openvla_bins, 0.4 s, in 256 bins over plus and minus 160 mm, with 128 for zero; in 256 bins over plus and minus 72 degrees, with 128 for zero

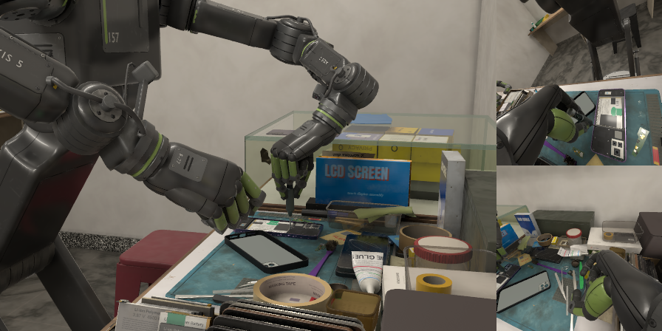R -29 63 729, 20 62 76, 95 5 -30, 16, tips 17 25 107, 17 69 108, 6 44 74, -10 40 66, -21 39 59. L 76 48 1011, -4 96 27, 95 -5 31, 2, tips 17 -34 124, 16 -56 126, 6 -45 62, -10 -44 55, -20 -38 54. Base. Camera 349, -1 -98 -21

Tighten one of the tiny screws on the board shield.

128 128 128 128 128 128 43 128 128 128 128 128 128 128 128 128 128 128 128 128 128 128 128 132 129 128 128 128 0 128 128 128 128 128 128 128 128 128 128 128 128 128 128 128 128 128 128
